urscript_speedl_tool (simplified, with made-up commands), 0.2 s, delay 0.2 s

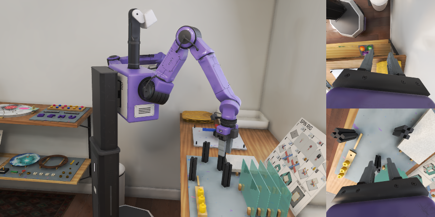R 291 516 1109, 0 100 1, 73 0 68, 36. L -1 435 1941, 0 100 0, 31 0 95, 40. Base. Camera 666, 1 29 96, 100 -5 0

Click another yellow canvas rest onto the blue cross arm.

right: speedl(in_tool([-0.043, -0.220, 0.054, 0.00, 0.00, 0.18]), a=5)
right: rq_move(157)
left: speedl(in_tool([0.000, 0.000, 0.000, 0.00, 0.00, 0.00]), a=5)
left: rq_move(146)
set_base([0.000, 0.000, 0.00])
